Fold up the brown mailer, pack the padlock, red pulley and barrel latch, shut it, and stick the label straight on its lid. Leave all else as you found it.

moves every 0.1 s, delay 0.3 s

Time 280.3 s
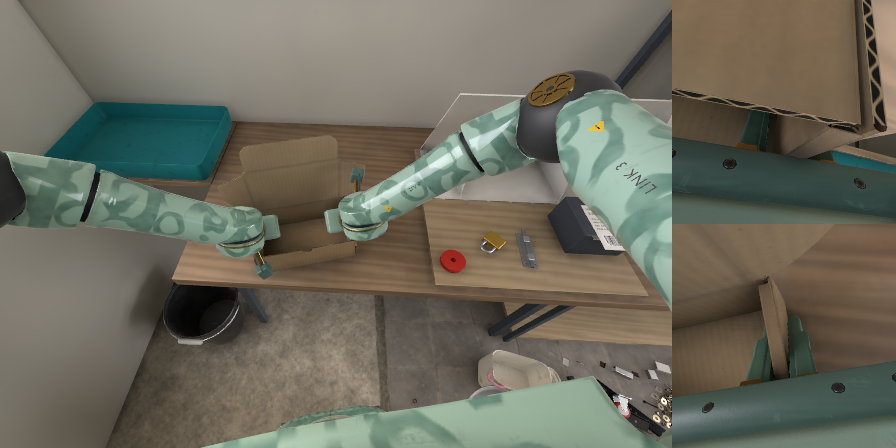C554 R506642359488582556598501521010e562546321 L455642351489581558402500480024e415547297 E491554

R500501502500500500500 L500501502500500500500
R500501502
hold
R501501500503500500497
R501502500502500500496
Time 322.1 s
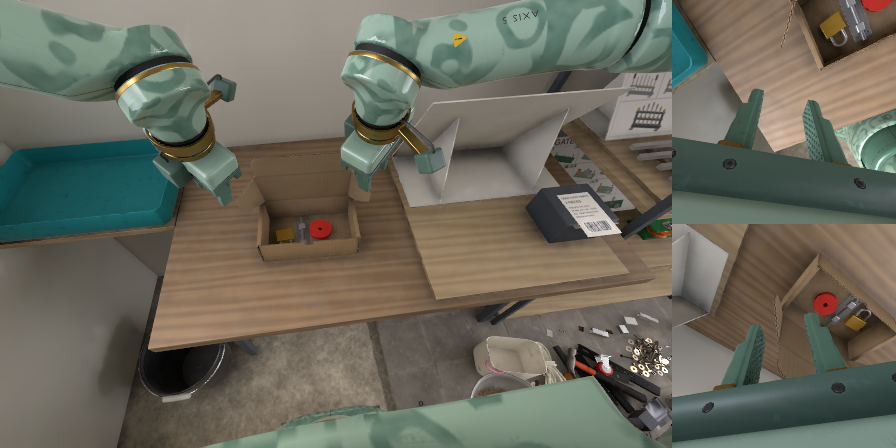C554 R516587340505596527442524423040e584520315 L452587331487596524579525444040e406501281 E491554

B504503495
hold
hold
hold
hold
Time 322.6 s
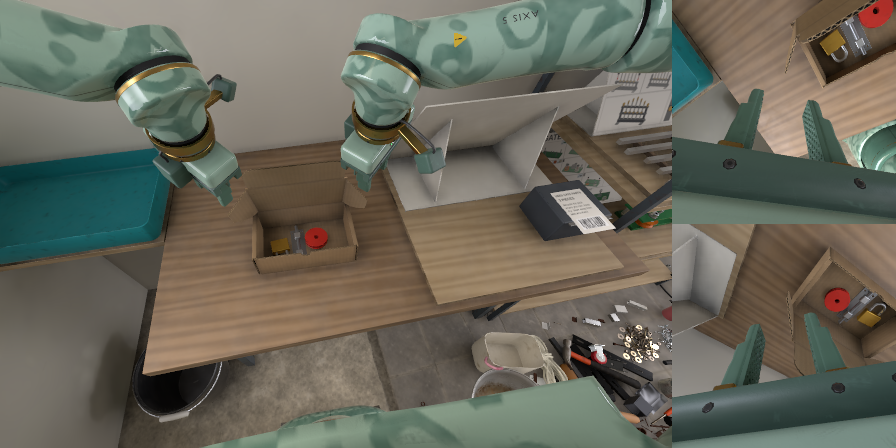C554 R516587340505596527442524423040e584520315 L453587331487596524579525444040e406501283 E491554

R497514507498502501497 L499514507498500499500
R494527513495504501500 L499527514496501499496
R493533516495504501497 L499533517495501499500
R494532515496504502497 L498532516496501498500
R496528511 L499529511
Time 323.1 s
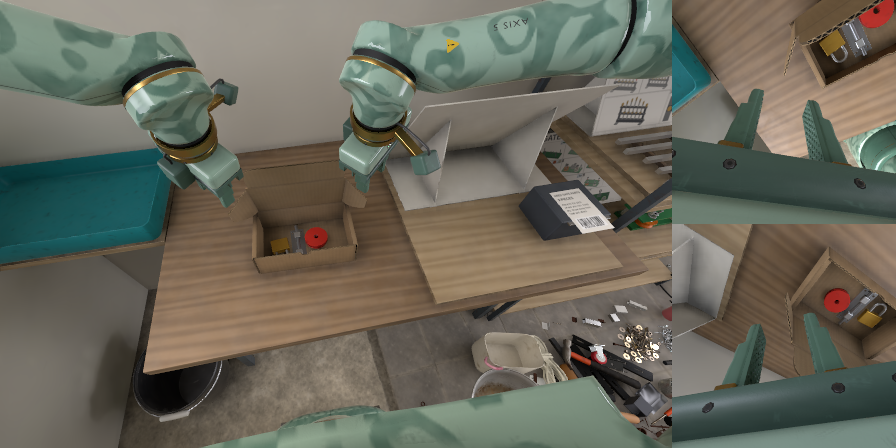C554 R515591342505597524440522423037e583522316 L452590333488597522579523444037e405502285 E491554

R497525508 L500526508500500500496
R498525507500500500500 L500524507
R499523507500500500466 L500523507500500500468
R499514504 L500514504
hold
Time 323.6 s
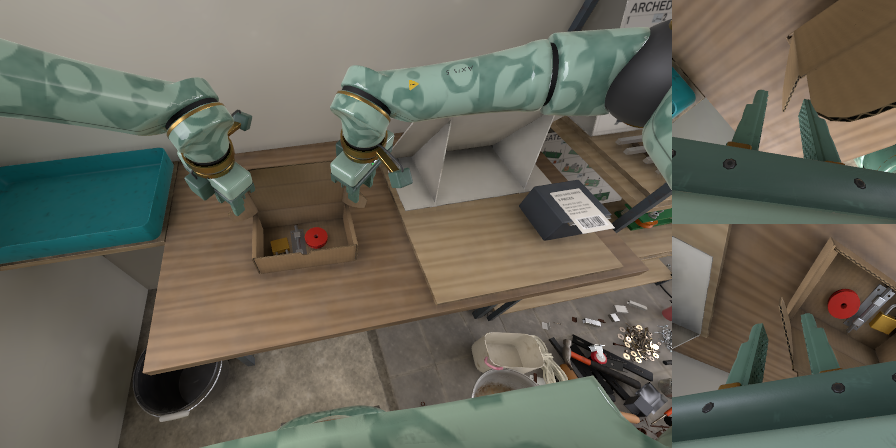C554 R513606349504598519436517425034e578533318 L452606340489598517579519442032e409515291 E491554

R500502499 L499503499
hold
hold
R499502499499501501500 L499503499499498499500
R496502498498510503500 L502503498499488496500
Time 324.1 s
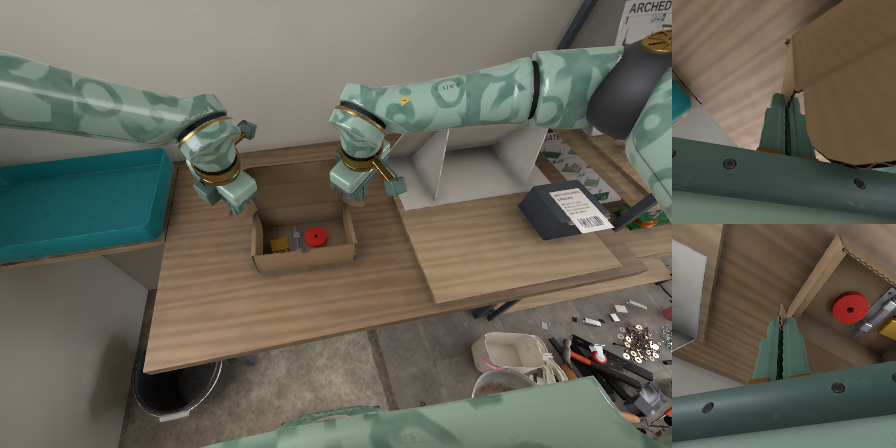C554 R512611351504598520436518425002e576537319 L452611342489598518579520442002e410519294 E491554

R494503496496521505500 L506504497498477493500
R492503495496526507500 L508504496499471492500
R491503494497526507500 L509504496500471492500
R491503494498526506500 L510504497500471492500
R490502495498527506500 L510504498500470492500
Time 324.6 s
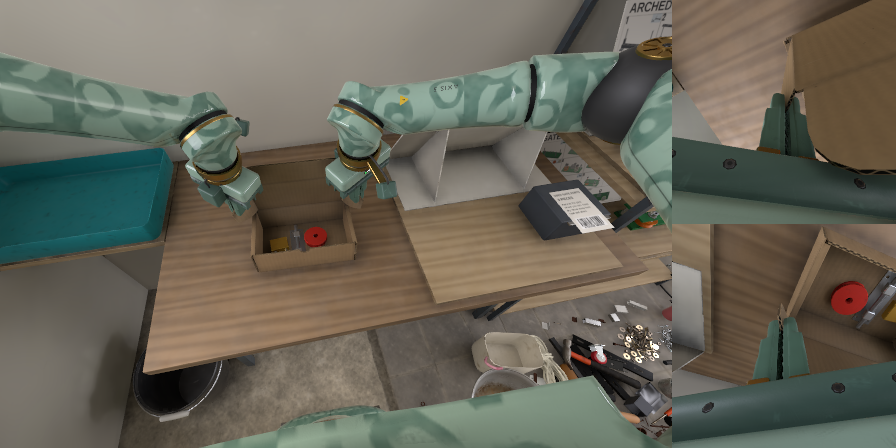C554 R511611350503599517421513439002e576538319 L454611341491598516591514461002e410520294 E491554

R489502496497527507500 L510503499500470492500e500506501
R490503497499525507500 L509504500501472493500
R494507494506515505500 L506508496507483497500
R498511490513505503500 L503512492513493501500
R500512489515500503500 L501513490516498502500
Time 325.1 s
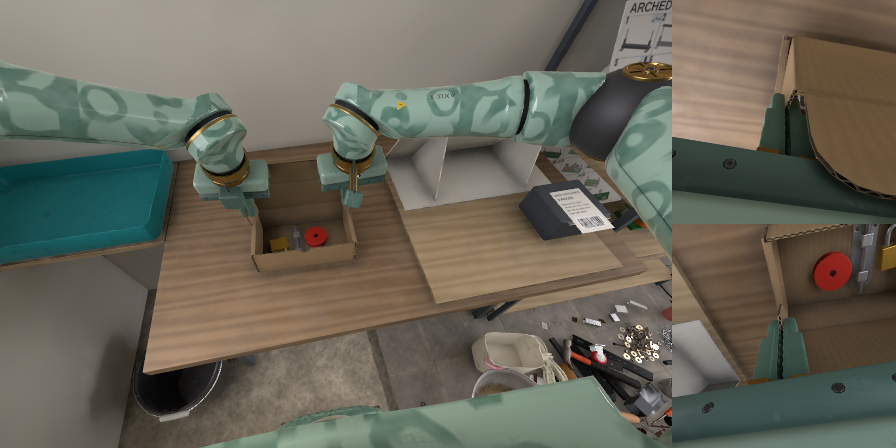C554 R506612348497599515401500484002e576544319 L459611340498599515599500514002e409524294 E491554

R500512491515499502500 L501513491515500503500
R500511492515499502500e501503499 L500513492514501504500
R499511492516498501500e495492503 L500513493514501504500
R499511492515496500500e478469508 L500512494514502505500
R498510492513495500500e450439511 L501511494512503505500e529494510
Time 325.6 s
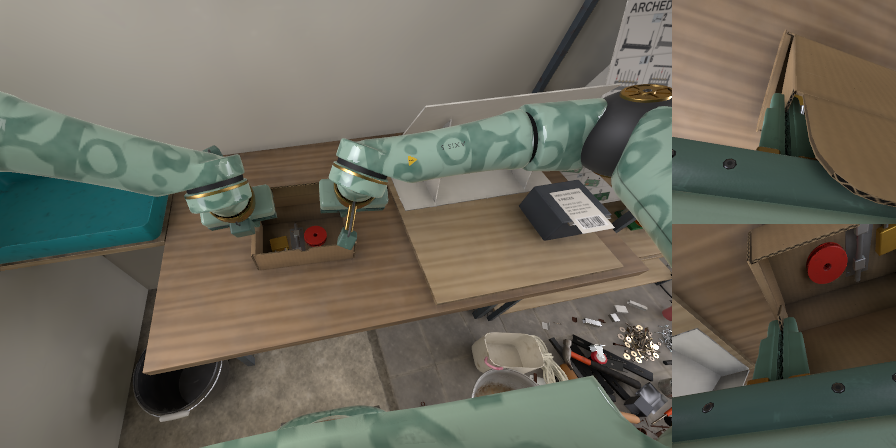C554 R506617344493591540400496492002e580548317 L460616337495591541597496522002e408525293 E491554

R503506496509496499500e443436506 L501507496508503504500e536483510
R505502499504498498500e465464500 L501503498503502503500e523488506
hold
hold
R500499499500500500500
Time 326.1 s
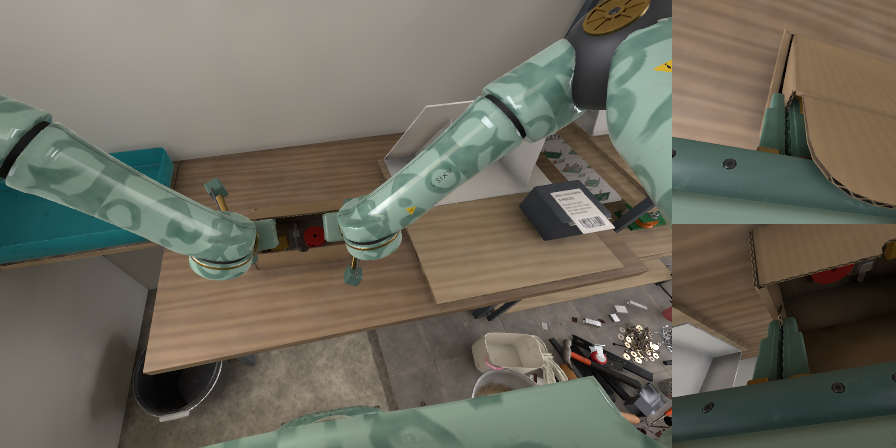C554 R507622341490579560401498486002e564529320 L461622334491579561599498517002e417524297 E491554

R500499499500500500520
hold
hold
hold
R500494495
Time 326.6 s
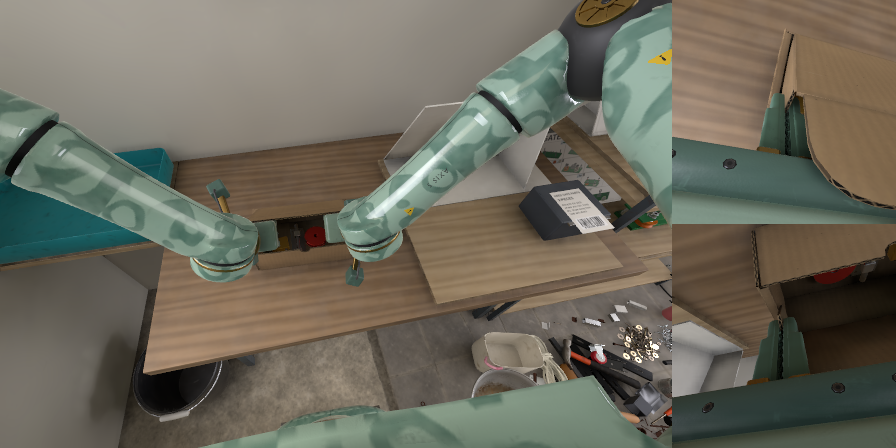C554 R507622341490579561401499486016e561527320 L460622334491579561599498516002e419524297 E491554

R502483487
R511478486500500500495e507479496
R524483491e508469494
R529482497497502502503e516465491 L500500500e501501501
R523474500491506505500e538472488
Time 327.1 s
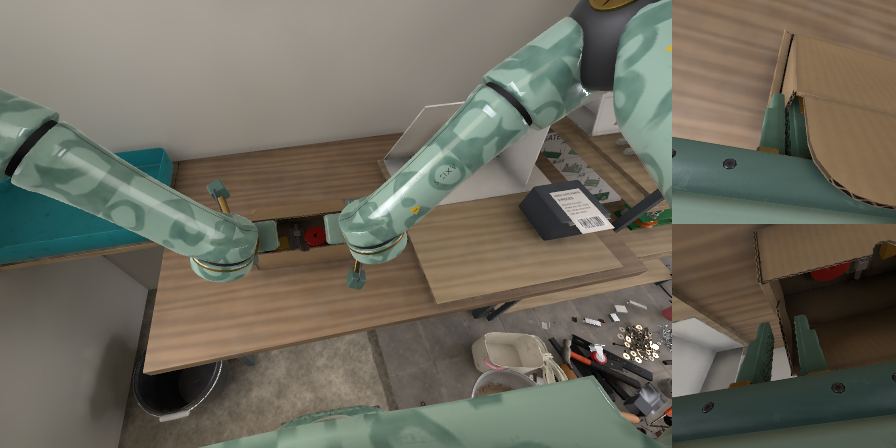C554 R508617338490579561401499486019e562524319 L460622334491579561599498517002e419524297 E491554

R513463502487509508507e557486486
R505456502484510510500e556490483
R499457502483511510508
R494461501482512510500
R487472498482514510513
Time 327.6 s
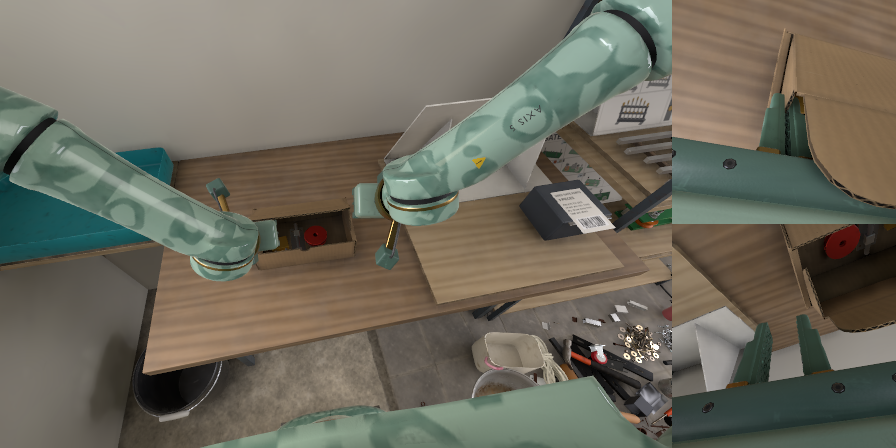C554 R518603337488586550401489496025e578511314 L460622334491579561599499517002e419523297 E491554

R478489493482516509500
R471500491481518507514
R469504490482518507500
R469503490482518507513
R470503490482517507500
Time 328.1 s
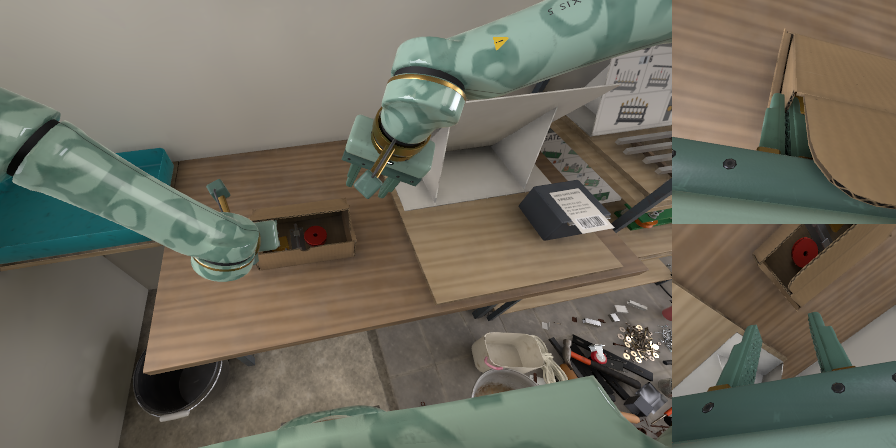C554 R512589335481595524407475527059e588507310 L460622334491579561599499517002e419523297 E491554

R476502492486513506500
R488501496493507503500
hold
hold
hold
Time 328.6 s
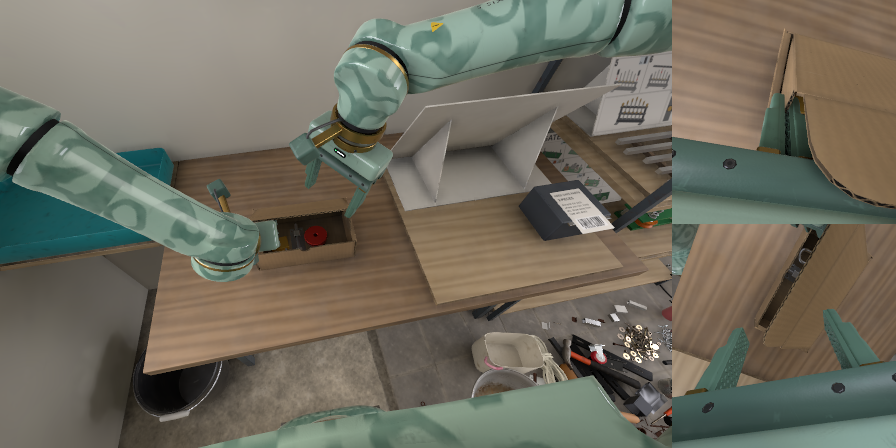C554 R497590330474597501422478559073e579516315 L461622334491579561599499517002e419523297 E491554

R499516500501498500489
R497531500500497500482e493513505
R496532499e492514505
R497523499 L500500500500500500520
R499512499
hold
